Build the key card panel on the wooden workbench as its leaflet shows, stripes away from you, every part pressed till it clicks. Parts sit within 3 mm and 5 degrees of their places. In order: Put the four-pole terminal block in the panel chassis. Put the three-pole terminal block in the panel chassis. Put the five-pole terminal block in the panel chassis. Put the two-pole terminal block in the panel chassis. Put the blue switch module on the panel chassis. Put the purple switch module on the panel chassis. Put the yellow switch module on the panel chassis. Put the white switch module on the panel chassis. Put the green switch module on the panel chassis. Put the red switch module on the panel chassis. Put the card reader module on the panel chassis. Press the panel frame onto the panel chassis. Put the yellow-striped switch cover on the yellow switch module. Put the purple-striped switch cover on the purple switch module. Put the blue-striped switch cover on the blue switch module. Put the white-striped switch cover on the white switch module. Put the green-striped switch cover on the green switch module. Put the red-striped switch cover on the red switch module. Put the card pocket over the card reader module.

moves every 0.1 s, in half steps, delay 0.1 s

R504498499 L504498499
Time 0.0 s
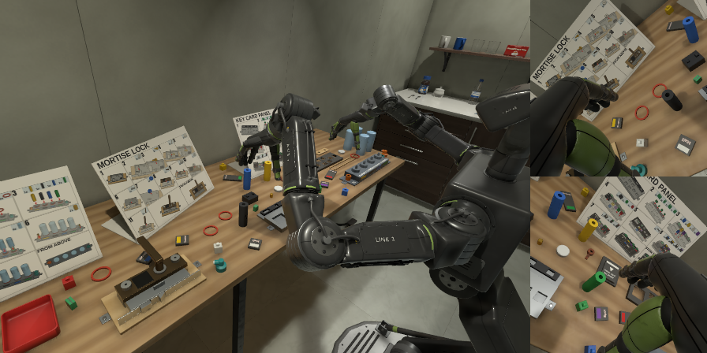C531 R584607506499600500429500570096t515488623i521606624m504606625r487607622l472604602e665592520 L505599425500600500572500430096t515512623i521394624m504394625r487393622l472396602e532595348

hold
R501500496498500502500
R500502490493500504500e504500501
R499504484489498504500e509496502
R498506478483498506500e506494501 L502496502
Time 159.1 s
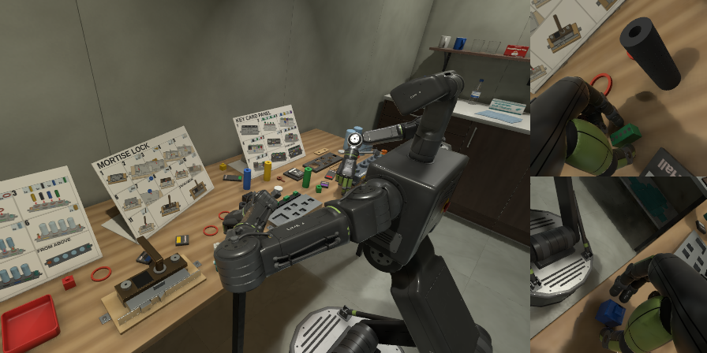C531 R604671524500600500464500407037t515519624i523572625m507572625r490540566l479539560e677597535 L489673437500600500583500445014t515474624i515433625m506457575r490460566l479461560e498610348

Rt500504500i500495500m500495500r500500501 Lt500496500i500504500
Rt500512500i500489500m500488500 Li500503500
Rt500511500i500490500r500500501 Li500504500
Rt500510500i500495500m500495500 Lt500497500i500504500
Rt500503499m500499499 Lt500497500
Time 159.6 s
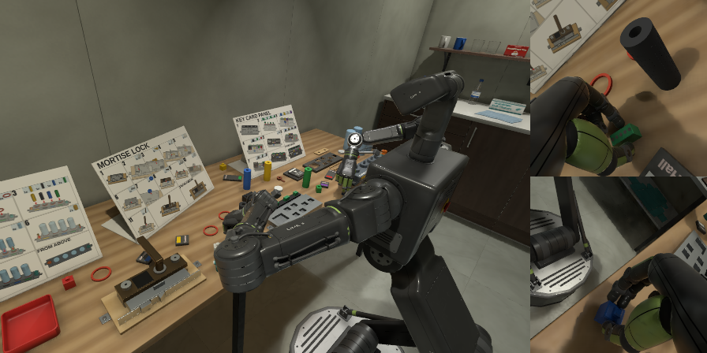C531 R604671524500600500464500407019t515528625i524562626m507562626r490540566l479539559e677597534 L488673437500600500583500445008t515470624i516436625m506457575r490460566l479461560e498610348

Rt501511496i499495498m499495497r500500498l500501499 Lt500497500i500504500
Rt502518493i498490496m499490495r500500497l501500497 Lt499497500i500504500
Rt502520493i498490496r500500497l501501497 Lt499497500i500504500
Rt502520493i499489496m500490496r500500497 Lt500498499i500503499
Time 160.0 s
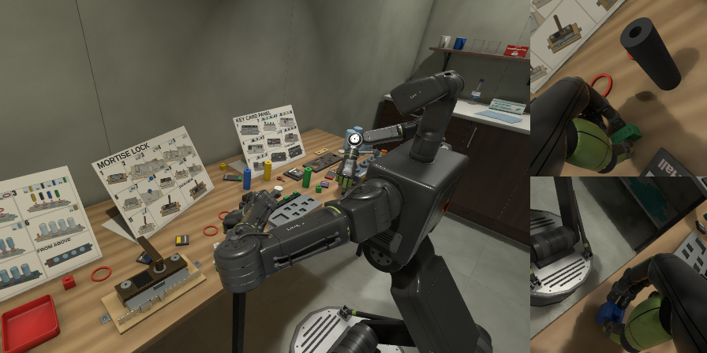C531 R604671524500600500464500407017t515530624i523562625m506561625r490540564l479539557e677597534 L488673437499600500583500445004t515467624i516440626m506457575r490460566l479461560e498610348

Ri499489497r500500497l501500498 Lt502490497i502510496m500500497r500499498l500499498
Rt502520494m499490496r500500497l500500498 Lt502482494i503517493r500500497l501500497
Rr500500497l500500498 Lt502480492i503519492m500500497l501500497
Lt502480492m500500497r500500497l501500497
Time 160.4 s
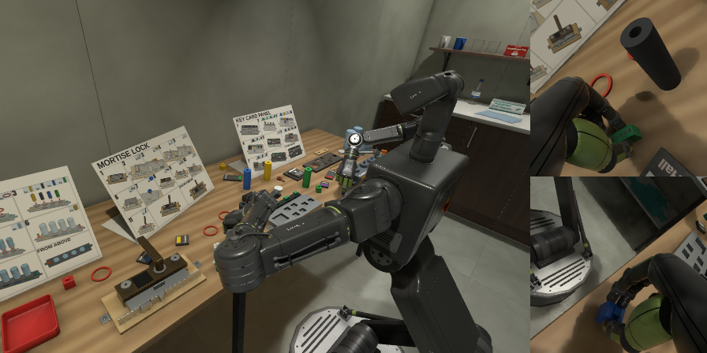C531 R604671524500600500464500407017t515530624i524561625m506561625r490540561l479540554e677597534 L488673437500600500583500445001t515466624i516442625m506456572r490460563l479461558e498610348

Rr500501497l500501498 Lm500500497r500500497
Lm500500497l500500498
Lm500500497r500500497l500500498
Rr500501499l500501499
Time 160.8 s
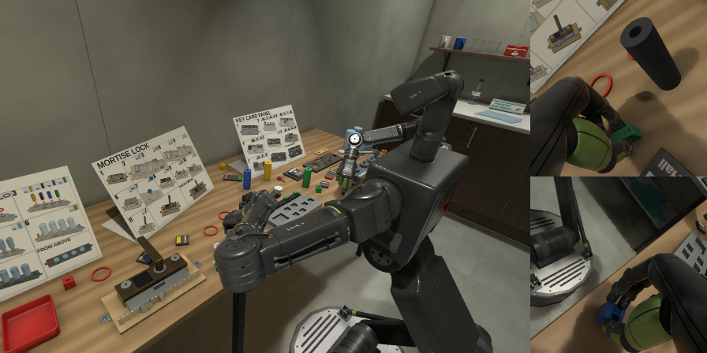C531 R604671524500600500464500407017t515530624i524561625m506561625r490541558l478541552e677597534 L488673437500600500583500445001t515465623i516442625m506456569r491460560l479461555e498610348

R500490500 L500490498m500500497r499499497l500499498
R500476500 L500474498e500486498
R498458502500502500500r499501499 L507456503m500500497l500499498e496478501
R498446509500506500500 L518444507e495484505
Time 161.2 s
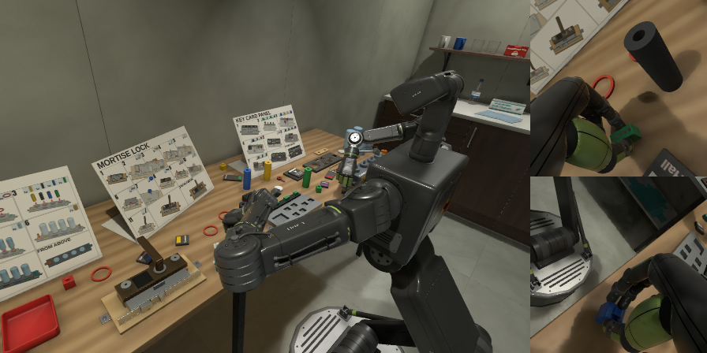C531 R603668525500600500464500407017t515530624i524561625m506561625r490542557l478542552e678596534 L488669437499600500583500445001t515465623i516442625m507456566r490459557l479460552e497607348

R491442524500516500500 L540450516500504500500t503481493m500499498r500499499l500499499
R482446542500526500500 L570466531500508500500
R480458545500528500500 L585480546500510500500
R485470538500522500500 L587486556500510500500m500500499r500498499
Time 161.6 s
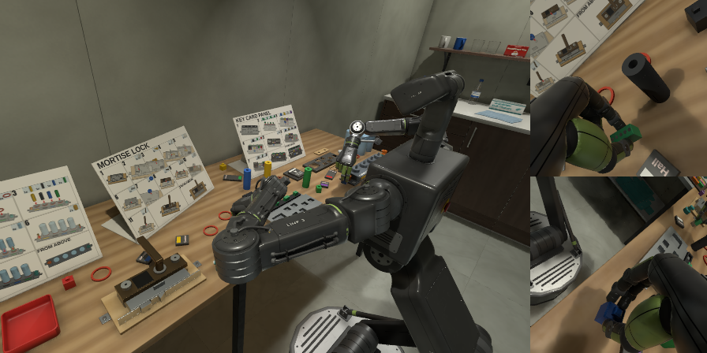C531 R601656531500600500451500413017t515530624i524561625m506561625r490542556l478542551e679594533 L500660442499600500581501442002t515465623i516442625m507455563r490459556l478459551e494608357

R490482522500514500500 L573486567500510498500e473512608
L549484582500510498500
R500496500 L525486595500510500500
L506490601500510500500
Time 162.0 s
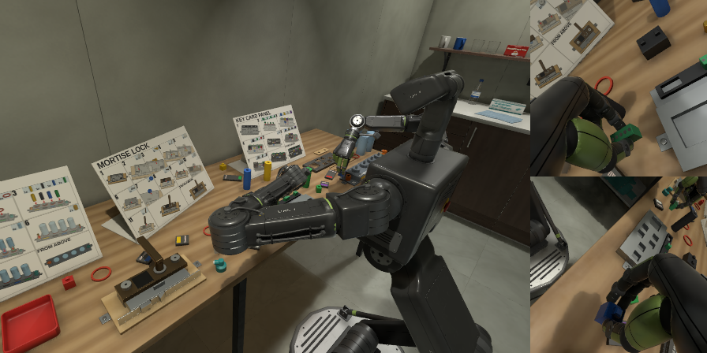C531 R599653536500600500443500418017t515530624i524561625m506561625r490542556l478542551e679593533 L513657459500600500576500436002t515465623i516442625m507455563r490457556l478458551e489611382

L496500593500510500500
L493518577502508500500
L493532548
L496538519502502500500
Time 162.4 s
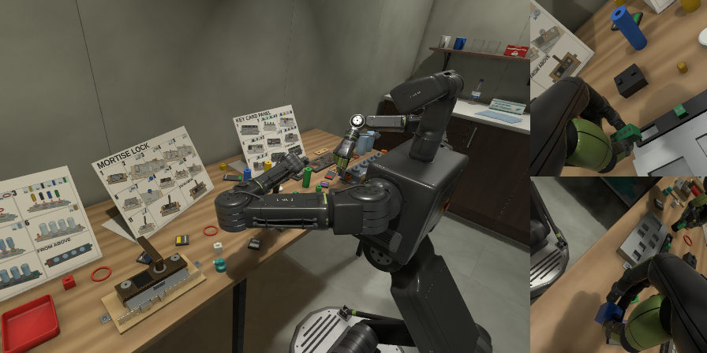C531 R599653536500600500443500418017t515530624i524561625m506561625r490542556l478542551e679593533 L513660478500600499572499431002t515465623i516442625m507455563r490457556l478458551e491614396

L498530500
L499514496
hold
hold
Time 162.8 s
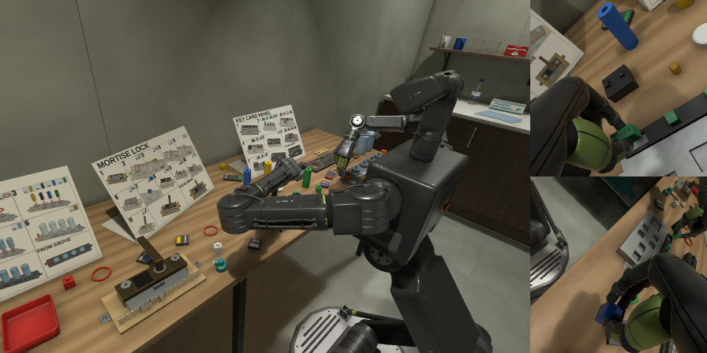C531 R599653536500600500443500418017t515530624i524561625m506561625r490542556l478542551e679593533 L512665479500600500572499430002t515465623i516442625m507455563r490457556l478458551e491616396

L501498496500500502500
L501502494503498504500
Rt501520493i498489496m500491497r500501499l500500499 L502506491503498505500e500498500
L501508494
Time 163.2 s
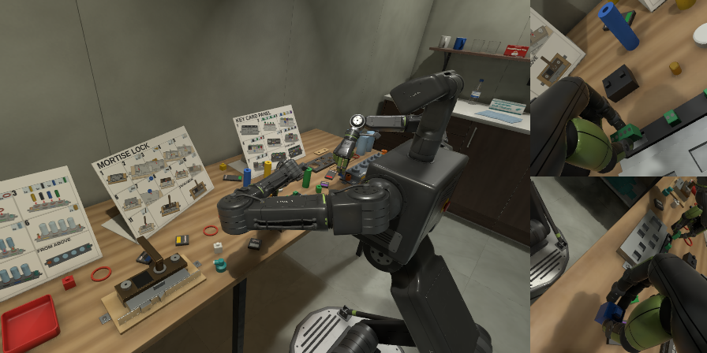C531 R599653536500600500443500418017t515530624i524561625m506561625r490542556l478542551e679593533 L513666479498600501572502431002t515465623i516442625m507455563r490457556l478458551e491616395

L499508496
L500510498
L500510498
L502508498
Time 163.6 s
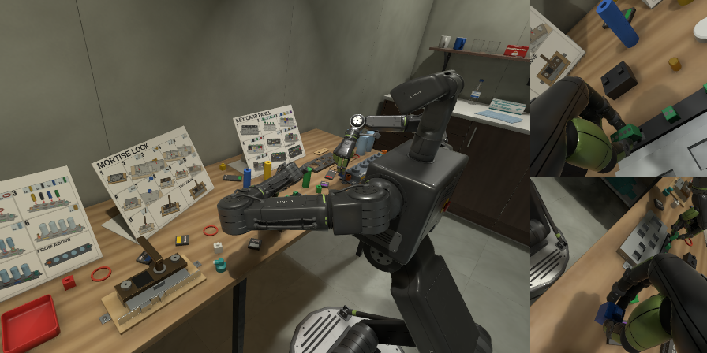C531 R599653536500600500443500418016t514530624i523561625m507562625r490543556l478542551e679593533 L513668479497600501572503431002t515465623i516442625m507455563r490457556l478458551e491617395

L502508498
L500508498
L500508498
L499508496
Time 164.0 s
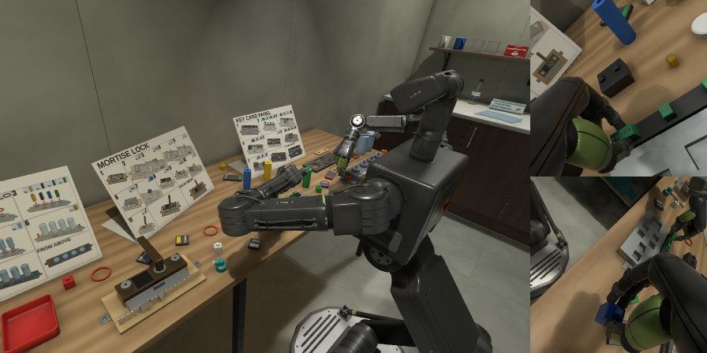C531 R599653536500600500443500418016t514530624i523561625m507562625r490543556l478542551e679593533 L513671479497600501572503431002t515465623i516442625m507455563r490457556l478458551e492618395

L499510496
L499510496
L499514496
L499518496
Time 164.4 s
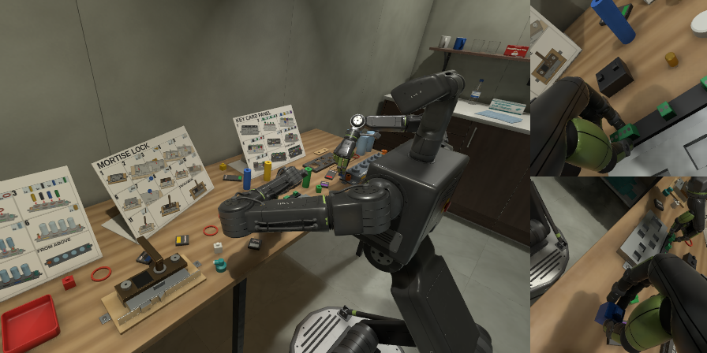C531 R599653536500600500443500418016t514530624i523561625m507562625r490543556l478542551e679593533 L513671479497600502572503431001t516465623i516442625m507455563r490457556l478458551e492619395

L499522496
L499526496
L499528496
L498500498500500500500
